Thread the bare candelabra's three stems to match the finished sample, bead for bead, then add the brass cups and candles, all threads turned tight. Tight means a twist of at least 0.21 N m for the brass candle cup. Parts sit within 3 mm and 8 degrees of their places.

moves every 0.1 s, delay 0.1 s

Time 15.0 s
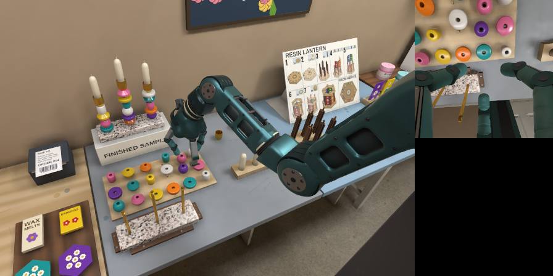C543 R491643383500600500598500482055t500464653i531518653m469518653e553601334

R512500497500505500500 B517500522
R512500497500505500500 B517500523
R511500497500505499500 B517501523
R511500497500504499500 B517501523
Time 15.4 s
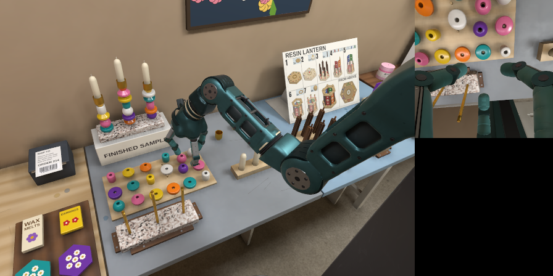C543 R491643384501600500598499481055t500464653i531518653m469518653e555602337

R511500497500504500500 B516500521
R512501497500505500500 B515500520
R512500498500505500500 B515500521
R511500497500504500500 B515500521
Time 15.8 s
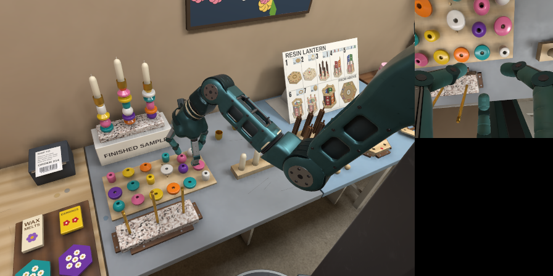C543 R492643384500600500598500480055t500464653i531518653m469518653e558604340

R510500497500503500500 B514500519
R509500498500504500500 B514500519
R509500498500504499500 B513500518
R509500499500504499500 B513500517
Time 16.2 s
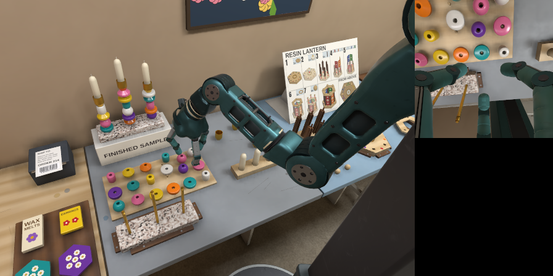C543 R492643385501600500598499480055t500464653i531518653m469518653e559605343

R510500498500503500500 B512500516
R509500498500503500500 B511500516
R508500499500503500500 B510500515
R508500499500503500500 B510500514
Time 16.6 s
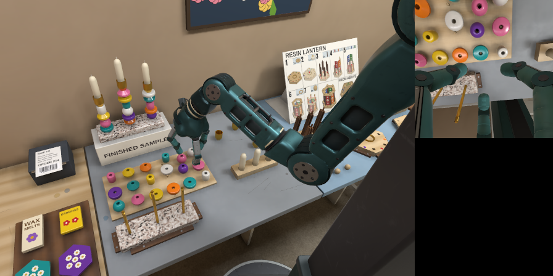C543 R493643385500600500598500480055t500464653i531518653m469518653e561606345

R507500499500503500500 B510500513
R507500500500503500500 B509500512
R506500500500503500500 B508500510
R506500500 B507500509
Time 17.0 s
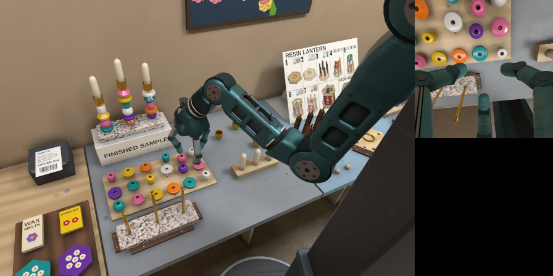C543 R493643386500600500598500479055t500464653i531518653m469518653e562606347

R505500499500502500500 B506500509
R505500499500502500500 B505500508
R504500500500502500500 B505500506
R504500501 B504500505
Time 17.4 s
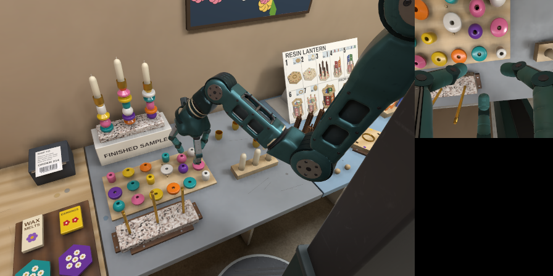C543 R493643386500600500598500479055t500464653i531518653m469518653e563606348

R504500501500501499500 B503500504
R503500501500501499500 B502500504
R502500501500501500500 B502500502
hold
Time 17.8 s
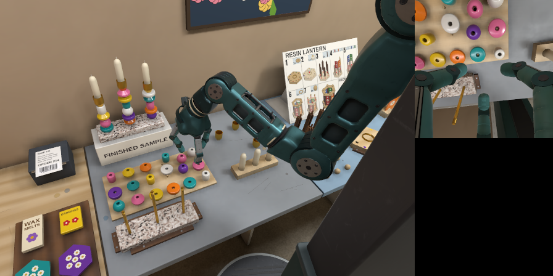C543 R494643387501600500598499478055t500464653i531518653m469518653e563606349

R501500501500501500500
R502500502
hold
hold
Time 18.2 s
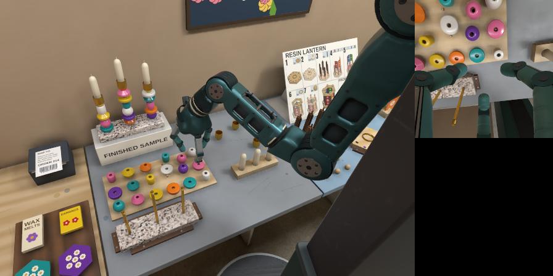C543 R495644387501600500597499477055t500464653i531518653m469518653e564607349

hold
R493495502500498500500t500505500i496498500m504497500
R484489504500495500500t500507498i491495497m509495497
R474482507500491500500t500502500i498499500m502499500
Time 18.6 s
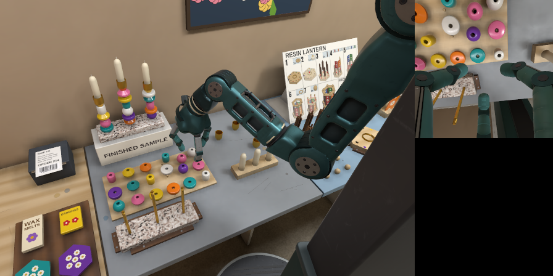C543 R492641388501600500598499481048t500468652i528516652m472516652e560606351

R468477509500489500500t500505499i494497498m506497498
R463474510500488500500t500511497i487493495m513492495
R461472510500487500500t500502499i497498499m503498499
R460471511500487500500t500496501i504502502m496502502
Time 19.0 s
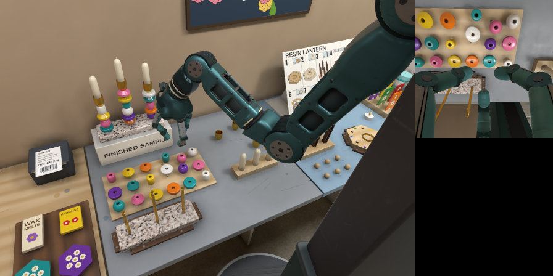C543 R477631393501600500600499498027t500476650i518510649m482510649e545601360

R459471511500487500500
R459471511500487501500
R460472511500486501500
R461479511500487500500m499501500
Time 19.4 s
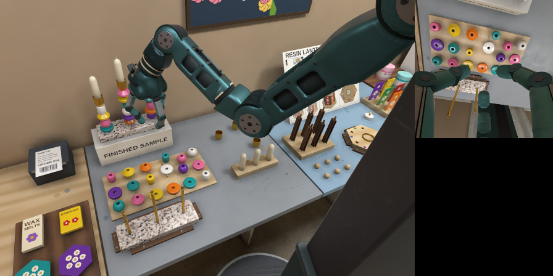C543 R460619398501600500598499517044t500469652i526515652m474515652e528590370

R464490510500488500500
R477514506500492501500
R491536502
R500545500
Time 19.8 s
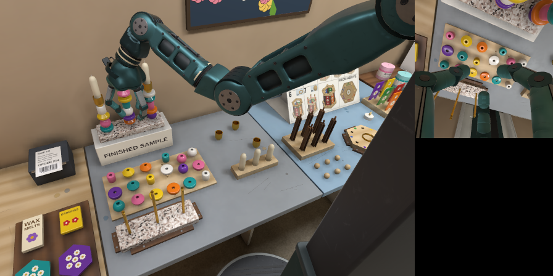C543 R450626401501600500596499529045t500469652i526515652m474515652e521583374

R502540500
R502530500
R500520500
R499510500
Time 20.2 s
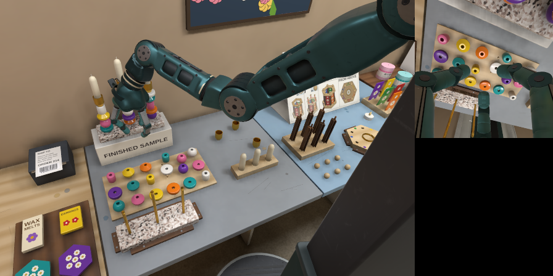C543 R450637401501600500596499529045t500469652i526515652m473515652e523585372

hold
hold
hold
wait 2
R500505500e500505500
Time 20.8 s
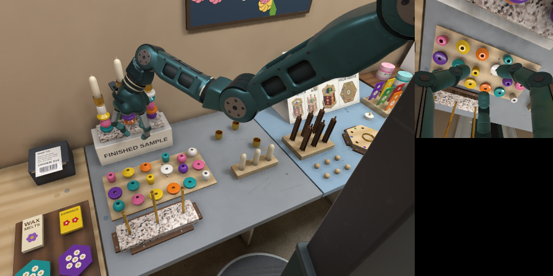C543 R450638401500600500596499529045t500469652i526515652m473515652e523585372

R500513500e500513500
R501519500e500519500
R501519500e500520501
R500514500e499515501
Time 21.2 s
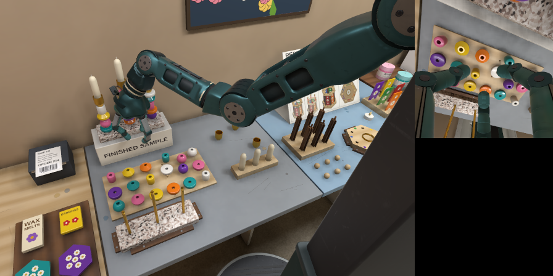C543 R450643401501600500596499529045t500469652i526515652m473515652e523592372

hold
R500500500500500500500
hold
hold
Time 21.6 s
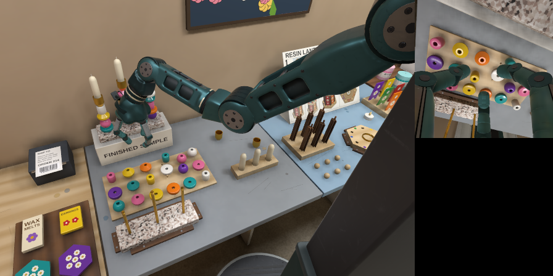C543 R450646401501600500596499529045t500469652i526515652m473515652e523594372

hold
R500492500
R500486500
R501497499
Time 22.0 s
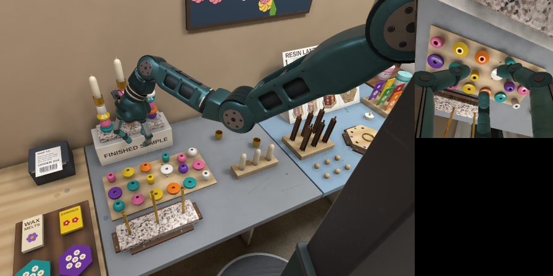C543 R450643401501600500596499529045t500469652i526515652m473515652e523593372

R502516497
R503533495
R502541495500499500500
R502541496
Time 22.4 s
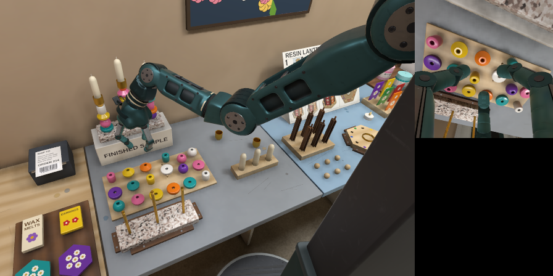C543 R451654399501600500596499529045t500469652i526515652m473515652e524595371

R502536497
R502526498
R502517498
R501508499
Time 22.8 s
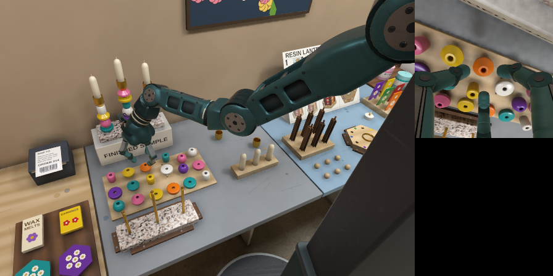C543 R452666398501600500595499530045t500469652i526515652m473515652e524595371

hold
hold
hold
R499507501
R499515501
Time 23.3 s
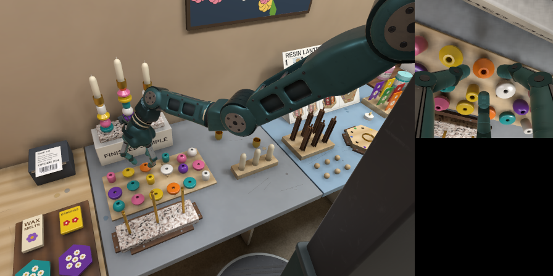C543 R452667398501600500595499530045t500469652i526515652m473515652e524594371

R499518501
R500516500
R500511500
R500508500
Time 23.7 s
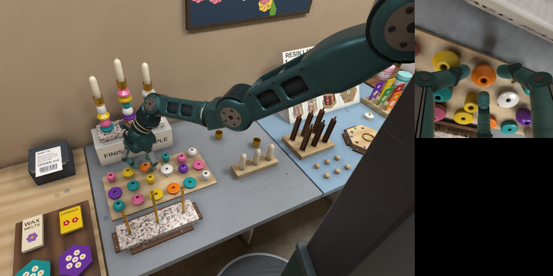C543 R451674398501600500595499530045t500469652i526515652m473515652e521591373

hold
hold
hold
Rt500504500i496498500m504498500
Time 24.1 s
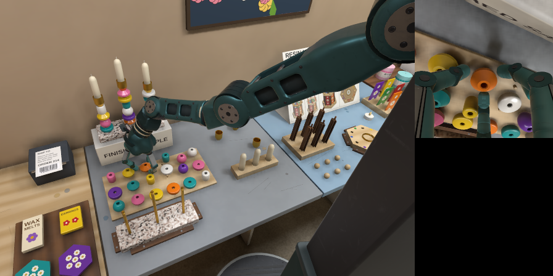C543 R451675398501600500595499530045t500469652i526515652m473515652e520591373

hold
Rt500504500m504498500
Ri496498499m504498499
Rt500508497i489494495m511494495
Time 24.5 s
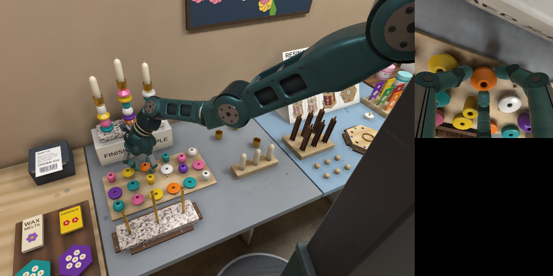C543 R451675398501600500595499530037t500473652i523513652m477513652e520591373

Rt500513494i482490491m517490491
R500495500t500513495
R500486500i484491493m515491493
R502477494500498500500t500513495i483490492m517490492
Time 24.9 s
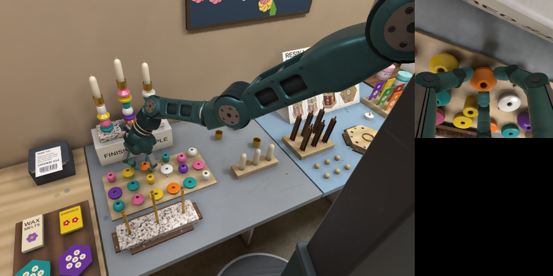C543 R451673398501600500595499530033t500474651i521512651m478513651e521592372

R506471485500496500500
R510468475500495500500
R513467468500493499500
R515468463500492499500
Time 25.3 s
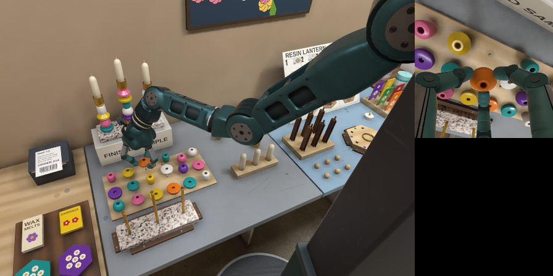C543 R454660389500600501593499537033t500475651i521512652m478512651e529601365

R515469463499492499500t500512495i484490492m516491493
R514469463499492499500
R513469463499491499500
R514468462499491499500
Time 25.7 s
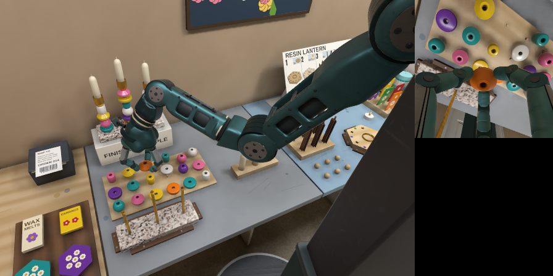C543 R460646374500600501588499548033t500474651i521512651m478513651e535605358

R514468462499492499500
R514468462500492500500
R514469463500492500500
R513470465499492499500
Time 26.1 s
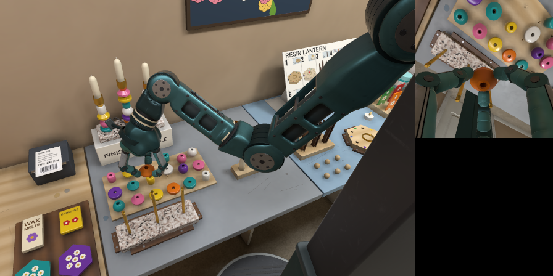C543 R465633358500600501582500557033t500474651i521512652m478513651e536607353

R512473468499492499500
R509478475500494499500
R506485482500496499500
R503491490
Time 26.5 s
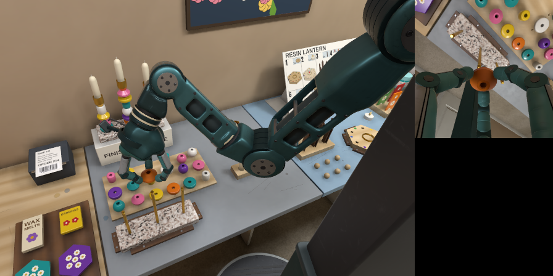C543 R469623346500600501576499565033t500474651i521512651m478513651e534606349

R501496496499499500500i485491493m515491493
hold
hold
R500511501
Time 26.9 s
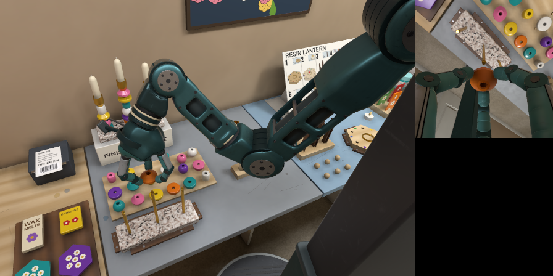C543 R469623346500600500576500565033t500475651i521512652m478513651e534606349

R500520501
R501523500
R501520500500500500500
R500516500
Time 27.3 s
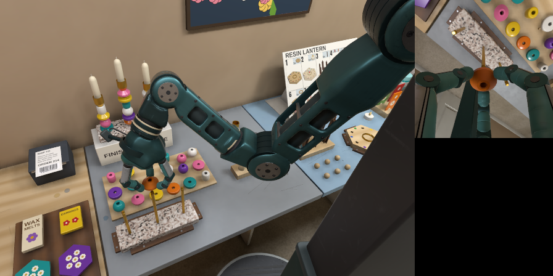C543 R470632346501600500576499565033t500475651i521512652m478513651e538608348

R500511500
R500509500
R500509500
R500516500
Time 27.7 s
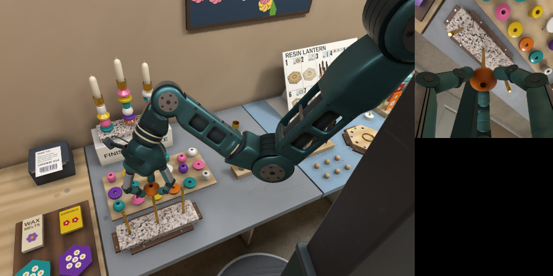C543 R469636346501600500576499565033t500475651i521512652m478513651e540609348

R500525500
R500537500
R500544500
R501542500
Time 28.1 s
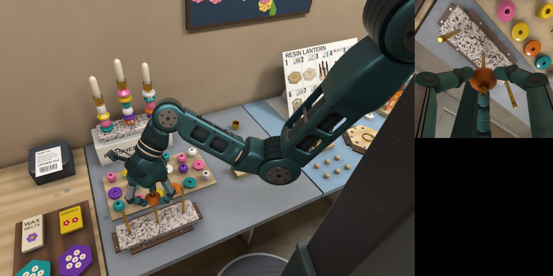C543 R470653346501600500576499565033t500475651i521512652m478513651e545611347

R500532500
R500521500
R500512500
R501505500
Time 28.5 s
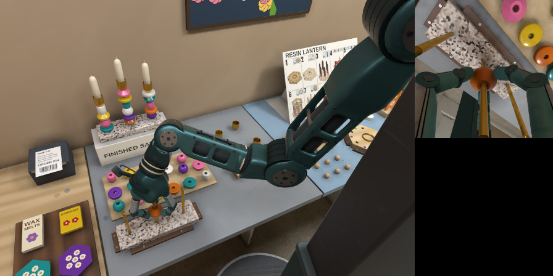C543 R469660346501600500576499565033t500475651i521512652m478513651e547612347

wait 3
Rt500509497i488493495m511493495
R500499500t500503499i496497499m504497499
R500498500t500499500i501500500m499500500
R500496500t500499500m499501500
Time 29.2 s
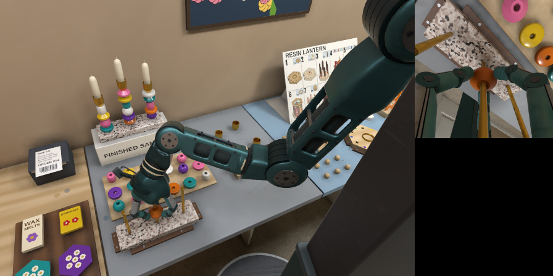C543 R470661346501600500576499565035t500474652i522513652m478513652e547612347

R499490500t500498500i501501500m499501500
R499481501t500498500i502501500m498501500
R497468502t500494500i506504500m495503500
R494458504500501500500t500493500i508504500m493504500
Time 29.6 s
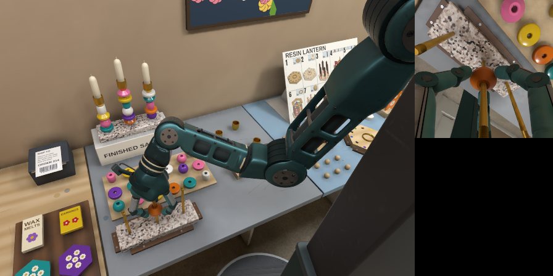C543 R469655346500600500576499565040t500471652i524514652m476514652e545611347

R491452506500502500500
R487453509500503499500
R475469515500504499500t500498500
R464490522500506499500
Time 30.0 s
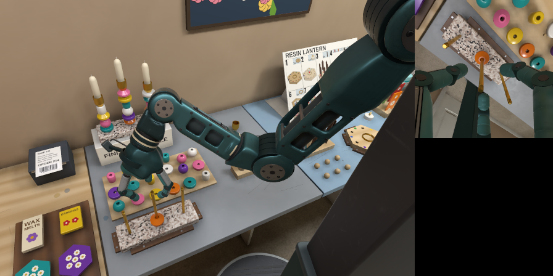C543 R463635350500600500579500562054t500465652i531518652m469518652e535606350

R459511526500507500500
R459523527500507500500
R460528526500507500500
R461528525500506501500
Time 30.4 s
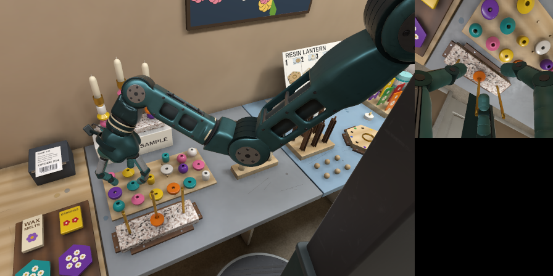C543 R448641360502600500584498555055t500464652i531518652m469518652e522598356

R464526522501506502500
R469523520501505502500
R477517515501504501500
R485511510500503501500
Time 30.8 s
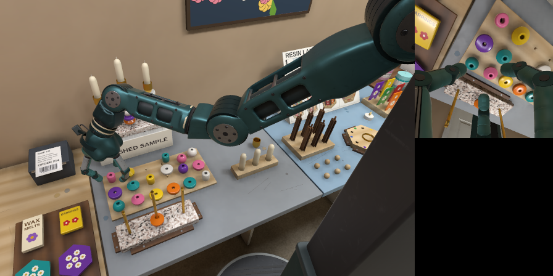C543 R434651370502600500588498548055t500464652i531518652m469518652e511587361

R493506505
hold
hold
hold
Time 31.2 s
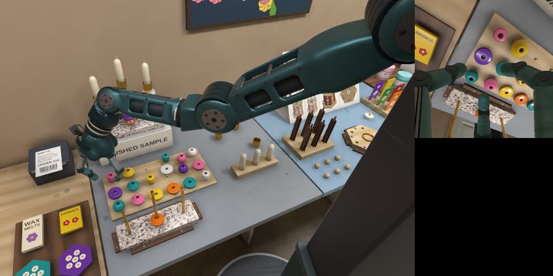C543 R432653372501600500589499546055t500464652i531518652m469518652e509585362

hold
R500505500e501507499
R500513500e501515499
R501521500e501522499
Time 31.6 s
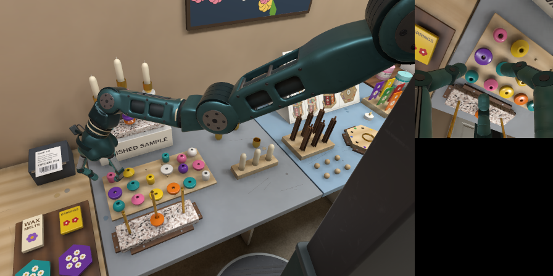C543 R432654372501600500589499546055t500464652i531518652m469518652e510588362

R500525500e500522500
R500528500e499521500
R499525500e499521500
R500522500e501523499
